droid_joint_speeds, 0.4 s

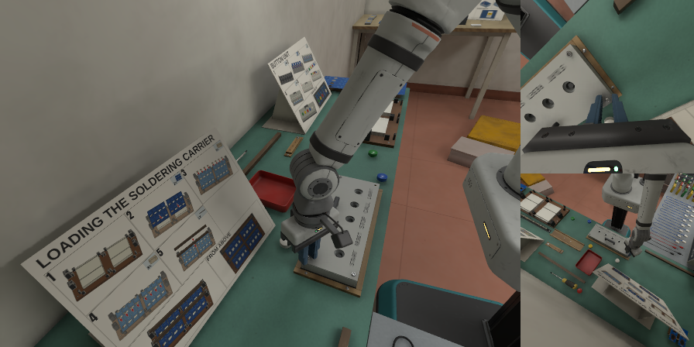R joints -28 42 109 0 28 -114, 508 236 850, 0 0 -100, 62 79 0, 17. Torso joints 539. Base. Camera 451 613 1370, 30 -73 -61, -94 -33 -6

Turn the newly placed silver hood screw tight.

[0.00, 0.01, -0.01, -0.02, 0.01, -1.98, 1.00, 0.000, 0.000, 0.000, 0.000]
